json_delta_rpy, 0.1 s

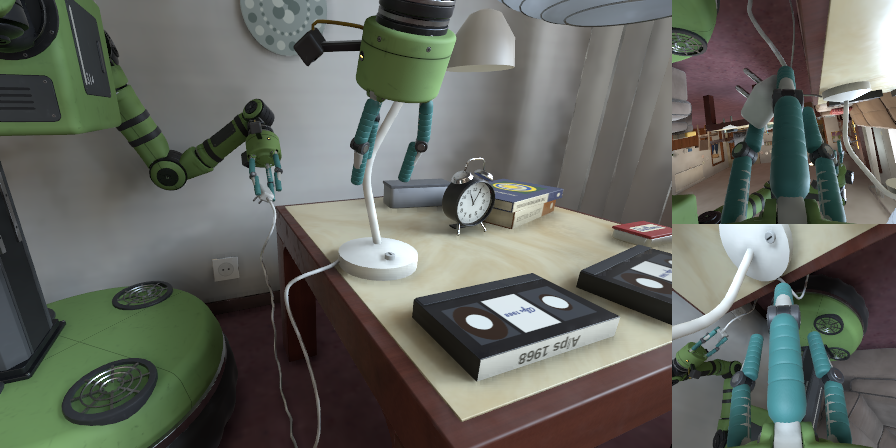R 477 -362 629, 2 42 -91, -6 -91 -42, 55. L 413 51 513, -4 -69 -72, 98 13 -18, 41. Camera 293 -716 690, 33 89 -32, 94 -35 0

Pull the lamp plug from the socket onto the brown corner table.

{"left": {"position": {"x": 16.2, "y": -6.7, "z": 5.9}, "rotation": {"roll": 0.5, "pitch": 3.5, "yaw": 1.7}, "grip": 0.31}}
